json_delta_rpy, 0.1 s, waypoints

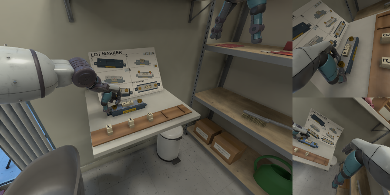R 593 -407 371, 0 0 -100, 100 0 0, 119, tips 21 -14 152, 30 130 154, 6 130 155. L 818 -22 30, 0 0 -100, -78 63 0, 19, tips 24 -31 133, 25 -86 136, 9 -55 88. Camera 265 -27 400, 82 -26 -51, -30 -96 0

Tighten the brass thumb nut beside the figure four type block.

{"right": {"position": {"x": -0.1, "y": -0.1, "z": 0.0}}, "left": {"position": {"x": -0.4, "y": -0.3, "z": 0.0}, "grip": 0.15, "thumb": {"thumb_x": -0.1, "thumb_y": -0.5, "thumb_z": -0.1}, "index": {"index_x": 0.1, "index_y": 0.5, "index_z": -0.2}, "middle": {"middle_x": 0.0, "middle_y": 0.3, "middle_z": 3.8}}}
